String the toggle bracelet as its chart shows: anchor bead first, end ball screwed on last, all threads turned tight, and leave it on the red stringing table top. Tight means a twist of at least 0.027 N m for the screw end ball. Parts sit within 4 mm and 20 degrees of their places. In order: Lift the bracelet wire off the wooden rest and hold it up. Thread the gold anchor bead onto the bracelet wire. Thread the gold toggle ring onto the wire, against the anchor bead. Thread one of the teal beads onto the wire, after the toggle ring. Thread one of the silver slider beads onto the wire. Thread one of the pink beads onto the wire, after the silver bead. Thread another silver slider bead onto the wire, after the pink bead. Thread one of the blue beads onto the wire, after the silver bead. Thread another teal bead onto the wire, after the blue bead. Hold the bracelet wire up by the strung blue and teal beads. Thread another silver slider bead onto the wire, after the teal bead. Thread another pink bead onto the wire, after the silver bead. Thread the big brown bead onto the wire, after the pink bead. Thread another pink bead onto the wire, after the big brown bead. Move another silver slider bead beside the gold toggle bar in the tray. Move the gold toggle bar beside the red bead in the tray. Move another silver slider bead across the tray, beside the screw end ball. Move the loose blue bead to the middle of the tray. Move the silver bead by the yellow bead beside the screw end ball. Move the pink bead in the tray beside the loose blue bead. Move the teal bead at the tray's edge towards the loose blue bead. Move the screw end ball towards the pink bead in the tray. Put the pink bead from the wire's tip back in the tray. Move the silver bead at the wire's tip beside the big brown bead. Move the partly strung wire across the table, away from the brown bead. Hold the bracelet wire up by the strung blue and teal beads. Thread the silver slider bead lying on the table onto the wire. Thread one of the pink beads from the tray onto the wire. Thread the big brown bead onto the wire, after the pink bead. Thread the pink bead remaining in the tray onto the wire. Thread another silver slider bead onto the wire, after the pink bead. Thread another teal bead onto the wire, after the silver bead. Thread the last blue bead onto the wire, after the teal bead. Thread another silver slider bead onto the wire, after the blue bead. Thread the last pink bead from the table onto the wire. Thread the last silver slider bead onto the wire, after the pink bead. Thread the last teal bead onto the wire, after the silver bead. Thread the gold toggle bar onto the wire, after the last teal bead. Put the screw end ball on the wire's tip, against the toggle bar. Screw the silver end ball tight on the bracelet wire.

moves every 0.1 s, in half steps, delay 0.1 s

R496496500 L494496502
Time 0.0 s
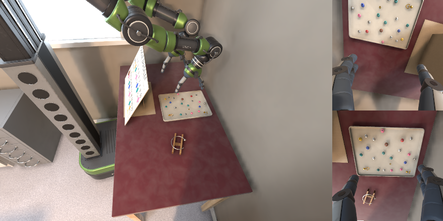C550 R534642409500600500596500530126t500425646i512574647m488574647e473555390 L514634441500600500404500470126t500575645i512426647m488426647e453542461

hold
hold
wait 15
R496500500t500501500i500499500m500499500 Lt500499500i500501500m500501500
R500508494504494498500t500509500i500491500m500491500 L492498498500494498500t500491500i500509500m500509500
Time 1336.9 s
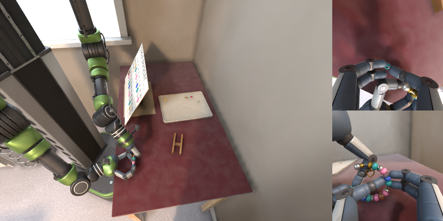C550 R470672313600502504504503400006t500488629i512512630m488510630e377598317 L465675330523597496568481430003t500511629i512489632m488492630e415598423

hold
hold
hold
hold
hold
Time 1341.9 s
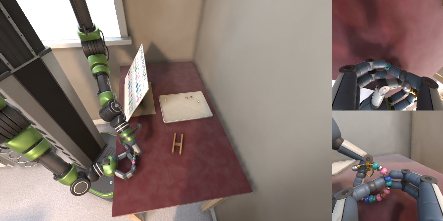C550 R470672313600502504504503400006t500488629i512511630m488510630e377598317 L465676329518595475569469435003t500511630i512489631m488493630e413597429

hold
hold
hold
hold
hold
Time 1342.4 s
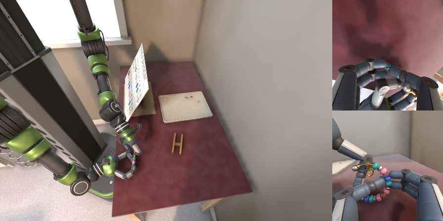C550 R470672313600502504504503400006t500488629i512511630m488510630e377598317 L465676329518595475569469435003t500511630i512489631m488493630e413597429

hold
hold
hold
hold
hold
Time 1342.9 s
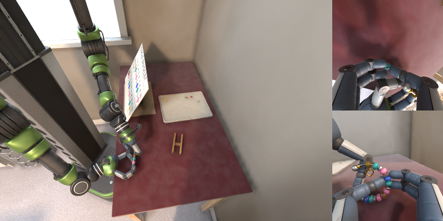C550 R470672313600502504504503400006t500488629i512511630m488510630e377598317 L465676329518595475569469435003t500511630i512489631m488493630e413597429

hold
hold
hold
hold
hold
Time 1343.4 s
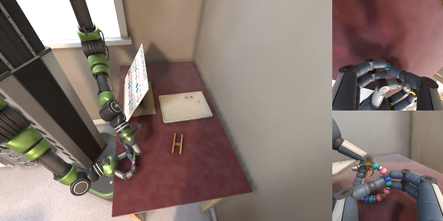C550 R470672313600502504504503400006t500488629i512511630m488510630e377598317 L465676329518595475569469435003t500511630i512489631m488493630e413597429

hold
hold
hold
hold
hold
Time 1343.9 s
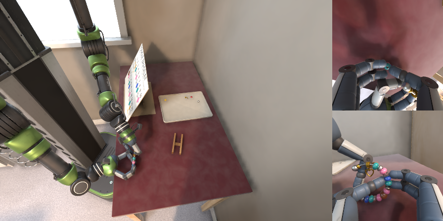C550 R470672313600502504504503400006t500488629i512511630m488510630e377598317 L465676329518595475569469435003t500511630i512489631m488493630e413597429

hold
hold
hold
hold
hold
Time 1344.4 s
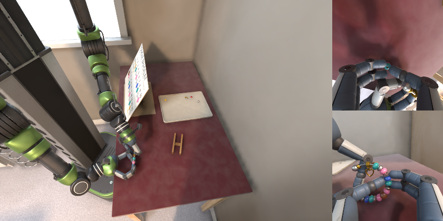C550 R470672313600502504504503400006t500488629i512511630m488510630e377598317 L465676329518595475569469435003t500511630i512489631m488493630e413597429

hold
hold
hold
hold
hold
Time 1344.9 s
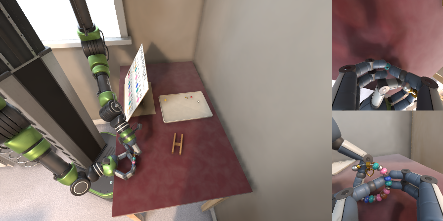C550 R470672313600502504504503400006t500488629i512511630m488510630e377598317 L465676329518595475569469435003t500511630i512489631m488493630e413597429

hold
hold
hold
hold
Li500502499
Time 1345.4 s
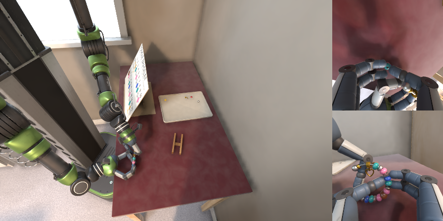C550 R470672313600502504504503400006t500488629i512511630m488510630e377598317 L465677329518595475569469435003t500511630i512489631m488493630e413597429

Lt500499500i500501500
Lt500501500i500499500m500499500
Lt500503500i500497500m500497500
Rt500502500i500496498m500499499 Lt500504500i500496500m500496500
Lt500506500i500494499m500492500
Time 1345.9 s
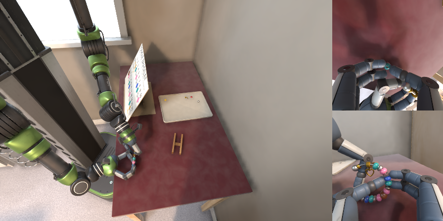C550 R470672313600502504504503400006t500488629i512511630m488510630e377598317 L465677329518595475569469435006t500513630i512487632m488492630e413597429

Lt500506500m500492501
Lt500504500i500498500
hold
Rt500504498i500495498 Li500501500
hold
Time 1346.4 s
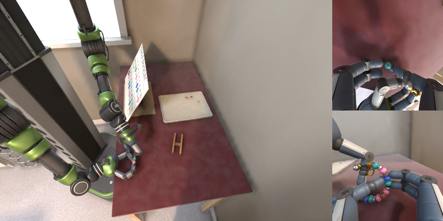C550 R470672313600502504504503400006t500488630i512511630m488510630e377598317 L465677329518595475569469435019t500519630i512483631m488484631e413597429

hold
hold
L500496503
L501492504
L502486506
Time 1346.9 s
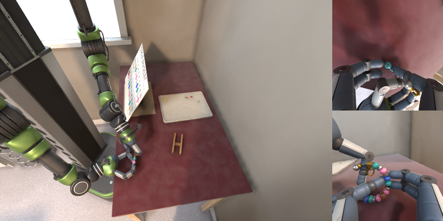C550 R470672313600502504504503400006t500488630i512511630m488510630e377598317 L465676329518595475569469435019t500519630i512483631m488483631e413597429

L503482507
L505480509
L503480510498498501500
L501482507498490507500
L498486504496480514500
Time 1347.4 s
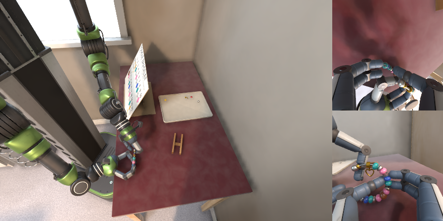C550 R470672313600502504504503400006t500488630i512511630m488510630e377598317 L466673331518595475570469435019t500519630i512483631m488483631e412597431

L497488500493472521500
L496488498493466523500
L495488497493462526500
L495486497491460527500t500499500
L495486497491460527500
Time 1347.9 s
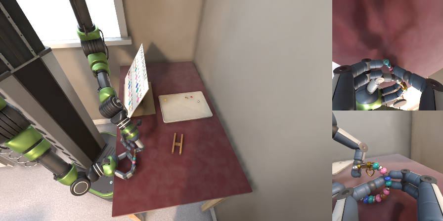C550 R470672313600502504504503400005t500488630i512511630m488510630e377598317 L466671331511596474583477449019t500519630i512483631m488483631e412597430

L497486497490460529500
Rt500505497i500496498 L497488497491460527500
L500488497493460529500
L501488494493460529500
L501488494491460527500
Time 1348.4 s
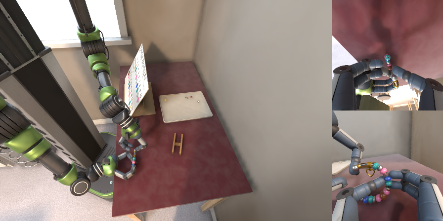C550 R470672313600502504504503400005t500488629i512511630m488510630e377598317 L465669329499595469597493477018t500518630i512483631m488483631e413597428

L502488493493462526500
L502488493492466525500
L503488495493470521500
L503490497494476518500
L503492497496482514500
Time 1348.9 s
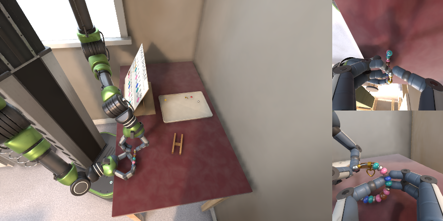C550 R470672313600502504504503400005t500489629i512511630m488510630e377598317 L466667328492592463600509500018t500518630i512483631m488483631e414598425

L502494499498488510500
hold
hold
L500498500500498500500
Rm500500501
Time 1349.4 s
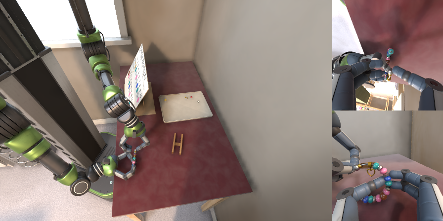C550 R470672313600502504504503400005t500489629i512511630m488510630e377598317 L466666328489591461599514506018t500518630i512483631m488483631e414598423

hold
hold
hold
hold
hold
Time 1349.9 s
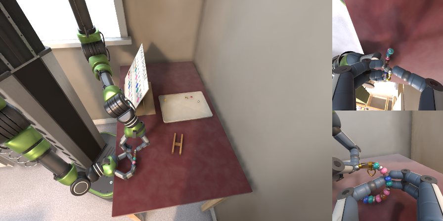C550 R470672313600502504504503400005t500489629i512511630m488511631e377598317 L466666327490591461599514507018t500518630i512483631m488483631e415598423

hold
Rm500498499
hold
hold
hold
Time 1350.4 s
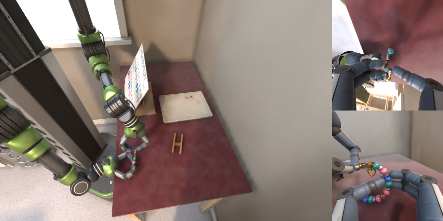C550 R470672313600502504504503400005t500489629i512511630m488510631e377598317 L466666327490591461599514507018t500518630i512483631m488483631e415598423

hold
hold
hold
hold
hold
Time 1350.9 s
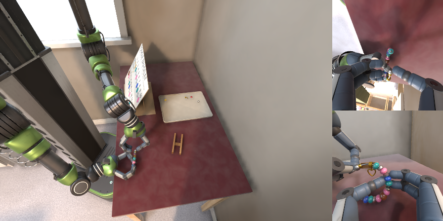C550 R470672313600502504504503400005t500489629i512511630m488510631e377598317 L466666327490591461599514507018t500518630i512483631m488483631e415598423

hold
L500498497t500495500i500505500m500504500
L503498497m500505500
L506500498t500495500i500505500m500505500
Lt500495500i500506500m500505500
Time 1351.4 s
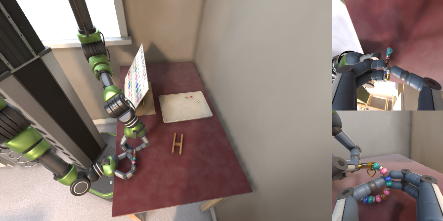C550 R470672313600502504504503400005t500489629i512511630m488510631e377598317 L466666327490591461599514507010t500514630i512487631m488487631e415598423

Lt500495500i500505500m500505500
Lt500495500i500506500m500505500
Lt500499499i500503499m500501499
Lt500498498i500501499m500502498
Lt500497497i500501498m500503497
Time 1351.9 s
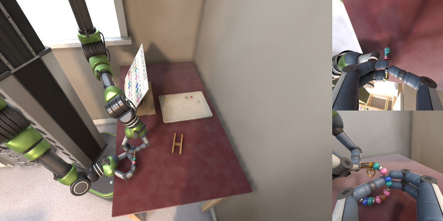C550 R470672313600502504504503400005t500489629i512511630m488510631e377598317 L467666327490591461599514507001t500510630i512494631m488490631e415598422

Lm500503498
L498498501t500497498m500504498
Lt500497499
hold
hold
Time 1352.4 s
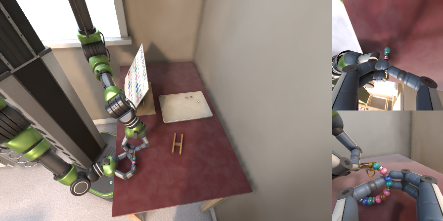C550 R470672313600502504504503400005t500489629i512511630m488510631e377598317 L467666327490591461599514507000t500509629i512494629m488490631e415598422

hold
L498498501500500497500
R500498500 L497498503501500494500
L496498501501500492500
L496496501501498489500
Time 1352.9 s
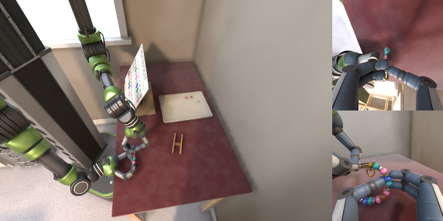C550 R470672313600502504504503400005t500489629i512511630m488510631e377598317 L467666327491592461599513507000t500508629i512494629m488489631e415598423

L494496499503498488500
R500498503501500502500 L494496499506498488500
L494496499510500487500
R500498503503500500500 L493496498513500487500
L495494497514500486500
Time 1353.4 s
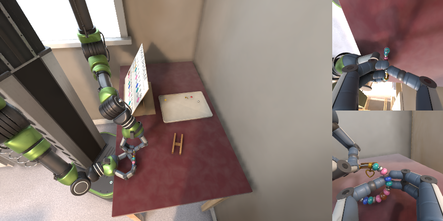C550 R470672313600502504504503400005t500489629i512511630m488510631e377598317 L467666327499593464600505508000t500508629i512494629m488489631e415598423

L495494497516500487500
R498500501503500500500 L496494495518498491500t500499500m500505497
L496496495521500494500
R498500501503498500500 L498496494522500495500
R498500501503498500500 L497496493522500498500
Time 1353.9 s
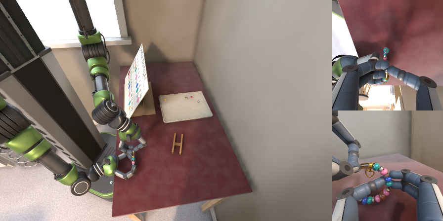C550 R470672313600502504504505400005t500489629i512511630m488510631e378598317 L466665326505597475600497508000t500509629i512494629m488490631e416598420

Rt500503498i500496499m500498498 L499496493522500498500
R498502501503500500500 L499496493521500501500
R500502503503500500500 L499496493521500501500
L498496494520500502500
R498500504503498500500 L498496494517500502500
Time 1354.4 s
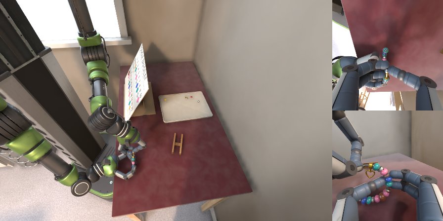C550 R470673313600502505505507400004t500489628i512511631m488510630e379598316 L466665325506599489600495508000t500509629i512494629m488490631e419597412

L497496497514500502500
L499496496513500500500
Rt500502500 L499498498511500501500
R498500501502500499500m500499500
Ri500499499
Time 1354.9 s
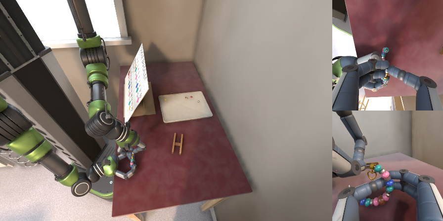C550 R470673314600502506505508400000t500492627i512508630m488509629e379598316 L466664324505600498600495507000t500509629i512494629m488490631e421597406

Rt500501500i500498500m500498500
Rt500501500
R498498501i500498500
Rt500502499m500499500
Rm500499500
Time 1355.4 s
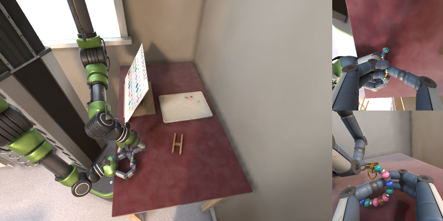C550 R470673313600502506505509401000t500493628i512506629m488507629e380598315 L466664324504600499600496507000t500509629i512494629m488490631e421597405

Ri500499500m500499500
Rt500501500m500499500 Lm500506496
Rt500501500i500499500
Rm500499500
Rt500498500i500501500m500502500
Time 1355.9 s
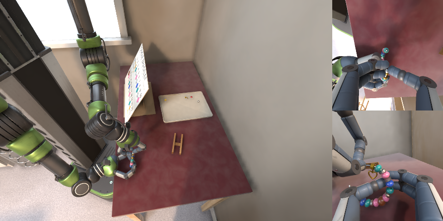C550 R470673313600502506505509401000t500495627i512506630m488506629e380598315 L466664324504600499600496507000t500509629i512494629m488490631e421597405

Rt500492501i500508500m500508501
Rt500487502i500512501m500512501
Rt500487502i500512501m500511501
Rt500492501
hold
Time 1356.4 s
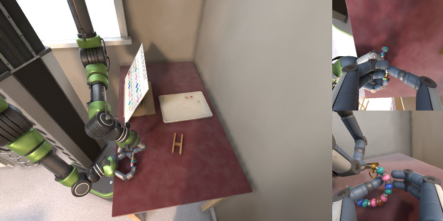C550 R470673313600502506505509401018t500482629i512517630m488517630e380598315 L466664324504600499600496507000t500509629i512494629m488490631e421597405

hold
hold
R500500500
R497500497
R489500496
